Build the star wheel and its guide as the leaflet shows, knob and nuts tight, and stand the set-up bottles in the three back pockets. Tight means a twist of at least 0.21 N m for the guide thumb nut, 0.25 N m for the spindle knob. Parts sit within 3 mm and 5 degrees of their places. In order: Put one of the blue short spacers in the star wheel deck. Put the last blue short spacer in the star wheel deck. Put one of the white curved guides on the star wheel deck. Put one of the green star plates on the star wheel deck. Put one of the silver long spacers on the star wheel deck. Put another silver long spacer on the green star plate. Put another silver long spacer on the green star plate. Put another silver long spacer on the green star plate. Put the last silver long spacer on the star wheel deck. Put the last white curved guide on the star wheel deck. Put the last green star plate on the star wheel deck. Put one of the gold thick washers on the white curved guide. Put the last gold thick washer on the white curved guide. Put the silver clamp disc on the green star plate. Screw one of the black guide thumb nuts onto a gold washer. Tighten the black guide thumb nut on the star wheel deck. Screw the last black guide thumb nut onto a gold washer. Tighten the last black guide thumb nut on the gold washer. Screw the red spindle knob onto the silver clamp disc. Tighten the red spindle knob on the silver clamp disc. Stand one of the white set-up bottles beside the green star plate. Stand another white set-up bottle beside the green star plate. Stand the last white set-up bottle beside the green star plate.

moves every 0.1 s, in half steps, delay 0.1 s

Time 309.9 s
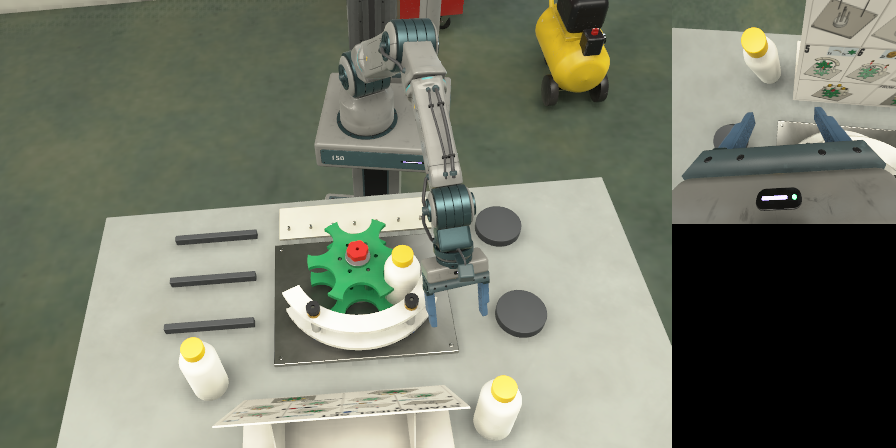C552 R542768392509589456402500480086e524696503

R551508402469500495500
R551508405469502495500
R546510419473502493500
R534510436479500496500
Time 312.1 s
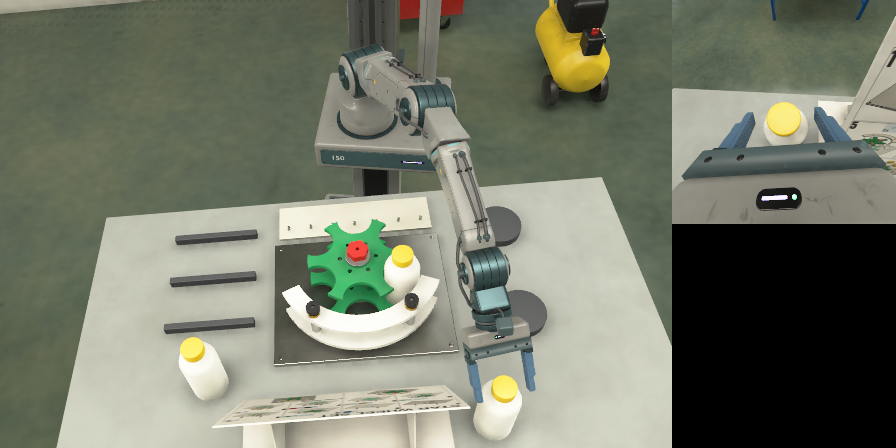C552 R558780362514570430402500481086e532721488

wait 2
R500500500500500500460
R500500500500500500460
R500500500500500500460
R500498500500500500460
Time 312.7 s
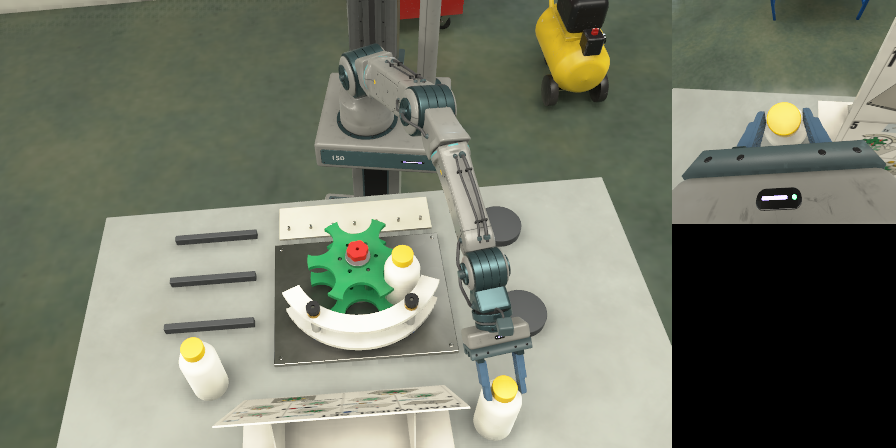C552 R558781362514570430402500481044e532722488

R500498500500500500490
R500498500500500500490
R500498500500500500490
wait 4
R499472501
R499440501
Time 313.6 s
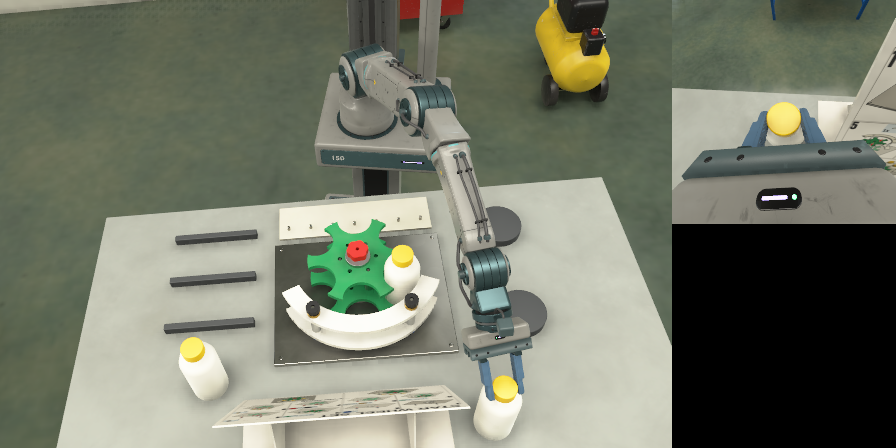C552 R558780362514571430402500481044e532721488

R497406503
R493392507499502499500
R486390512497506500500
R478394520497508500500
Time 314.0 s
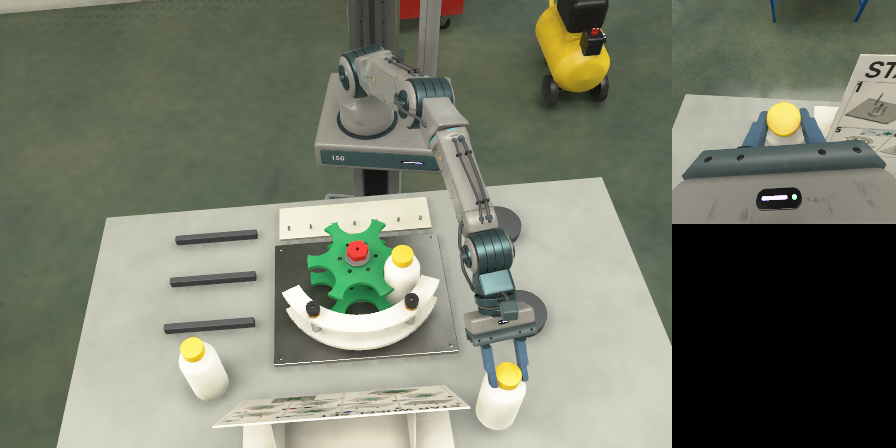C552 R558765363513571431402500481044e531717489

R464404534499514499500e505440541
R450414546499518499500e506428554
R439430557499522501500e505422564
R430446563499526501500e504424568
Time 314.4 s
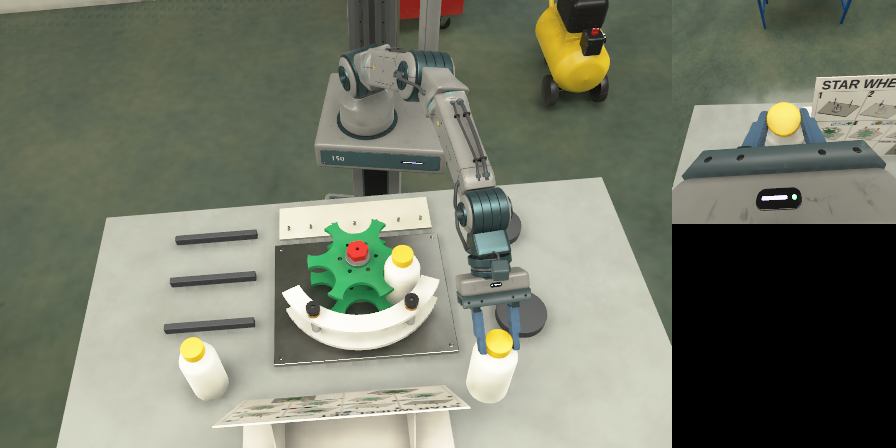C552 R551745369507570429400501491044e531705498

R423464570500530500500
R420478573500530500500
R418490576500530500500
R418498576500532500500
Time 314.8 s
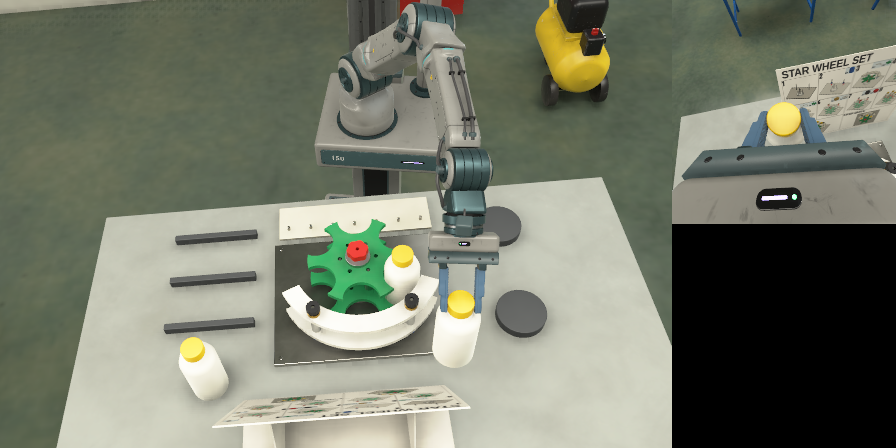C552 R533736385490570429401500514044e532687516

R418504576500532500500
R419506578500532500500
R418510576500530500500
R418512576500530500500
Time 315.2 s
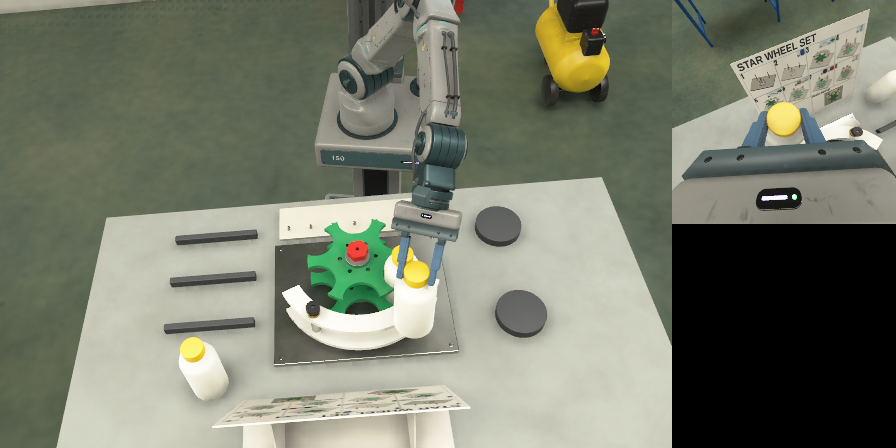C552 R515738401475570433407500536044e533680528

R420516576500532500500
R425520575500530500500
R437524562500524500500e519496524
R453526546501518501500e520502511
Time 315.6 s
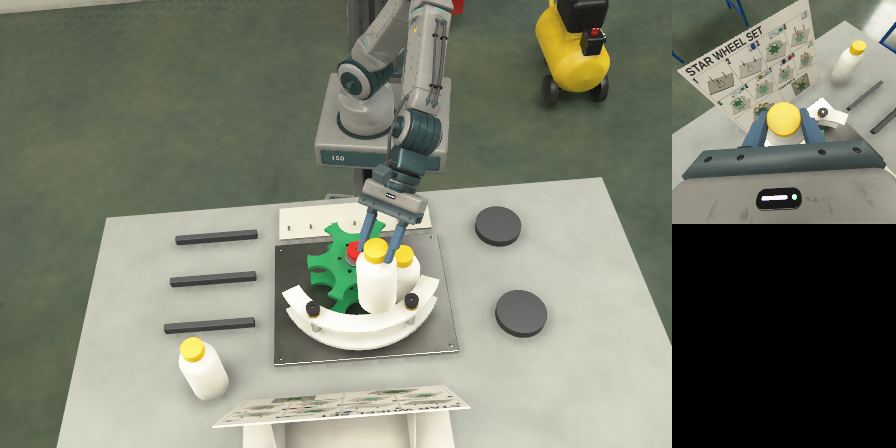C552 R498742417461570440416501555044e535677536

R476522524501510501500
R493514510
R497504503
R499500501
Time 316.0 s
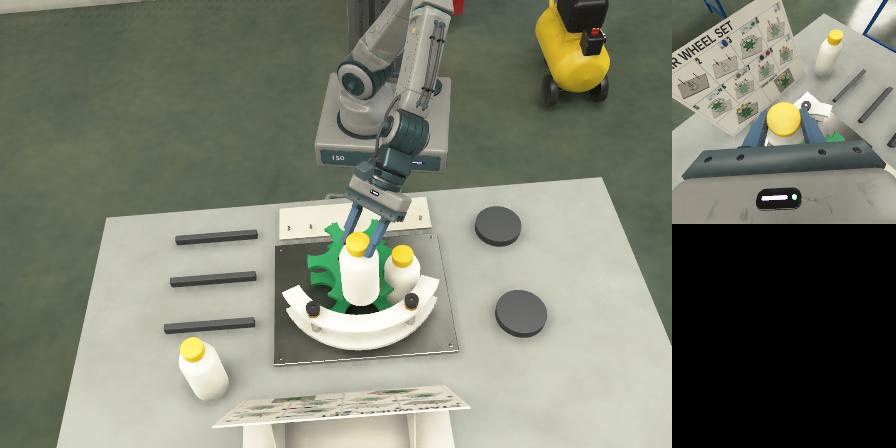C552 R494746421458571443420500560044e537678536

hold
hold
hold
R501516501
R501532501
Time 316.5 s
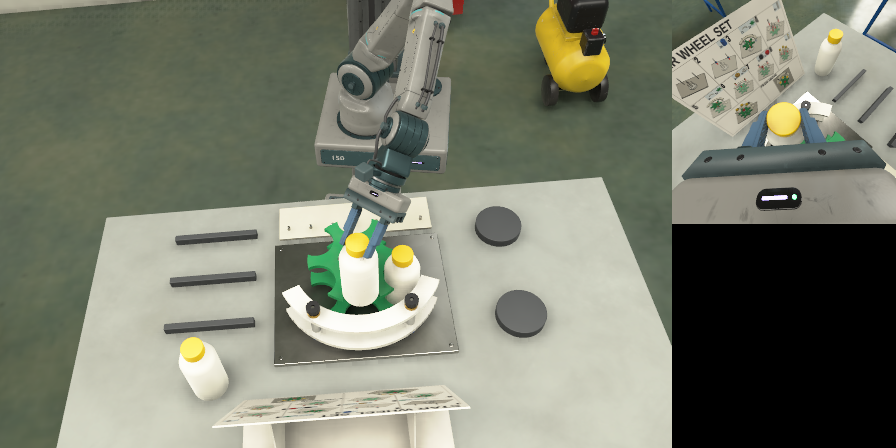C552 R494746421458571443420500560044e537678536

R501532501
R501522501
R500516503
R499516501
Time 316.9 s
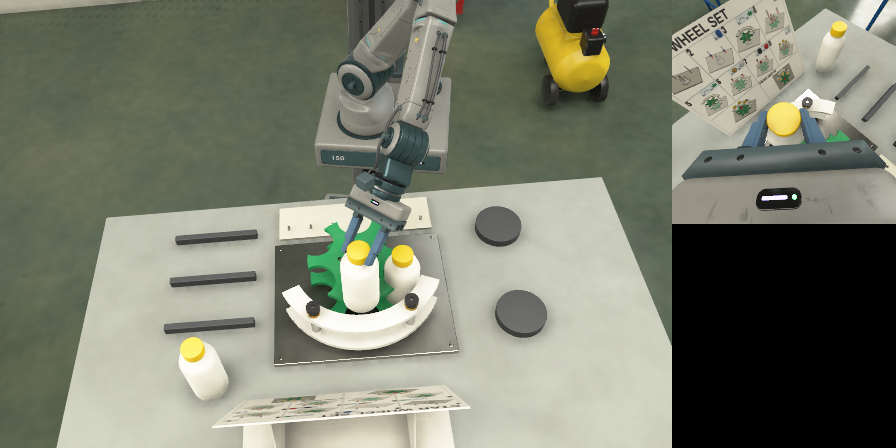C552 R494753421458571443420500560044e539680534

R500522500500502500500
R500530503
R501542501
R500554503
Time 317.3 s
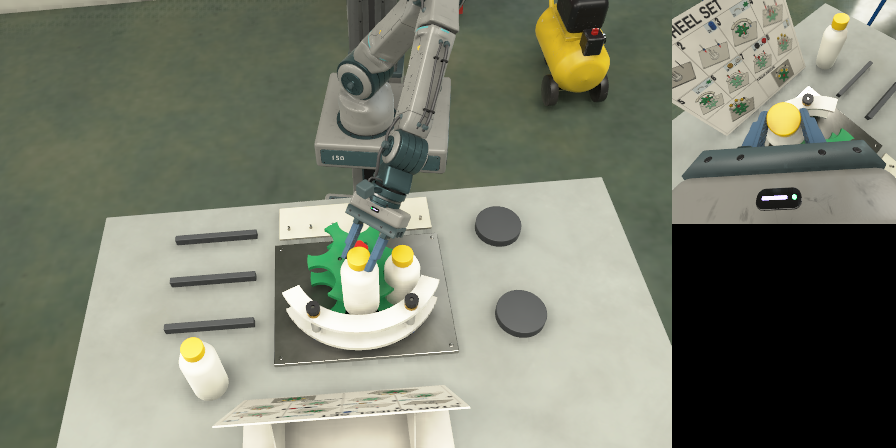C552 R494760421457571443421500561044e542683531

R500560500
R500560503
R500548503
R500536503
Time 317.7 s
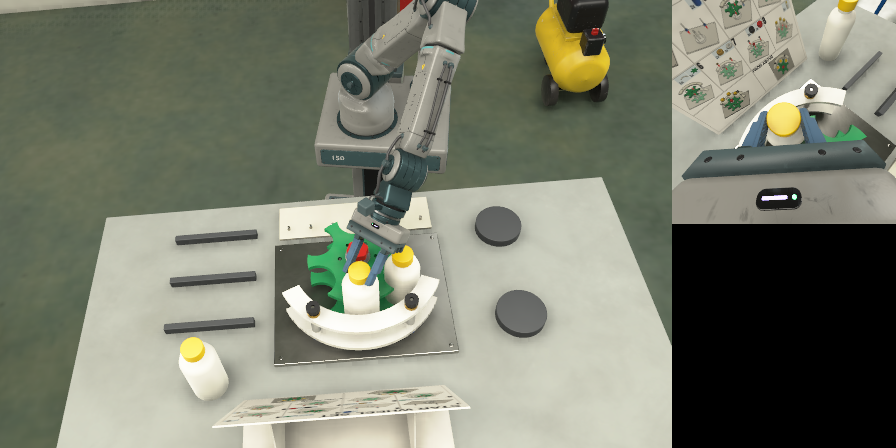C552 R494773421457571443420500561044e545688525

R500522503
R501512501
R501504501
hold
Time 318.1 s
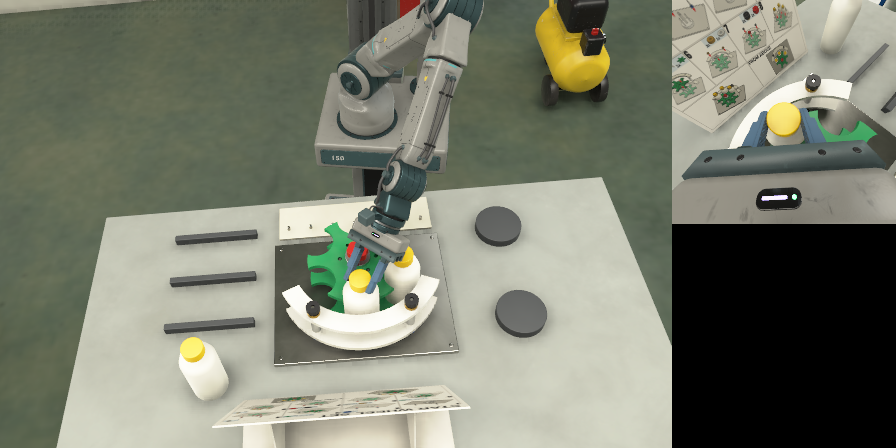C552 R494778421457571444420500561044e546689523

hold
R500498500
hold
hold
hold
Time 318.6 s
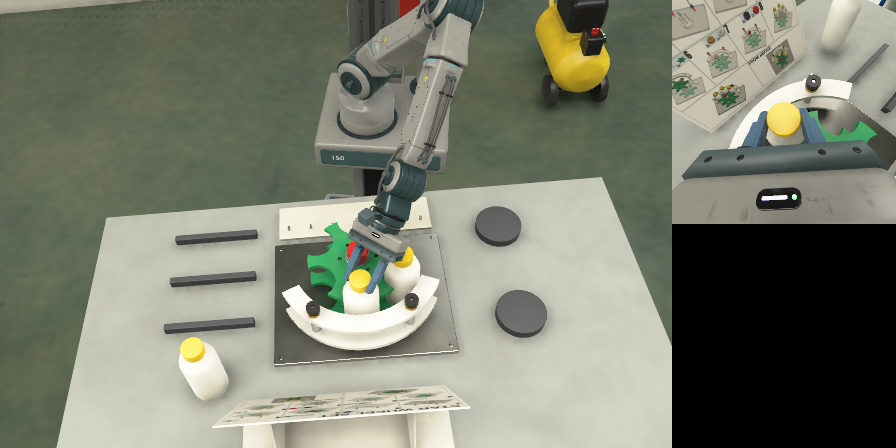C552 R494778421457571444420500561044e546689523

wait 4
R500500500500500500515
R500500500500500500512
hold
hold
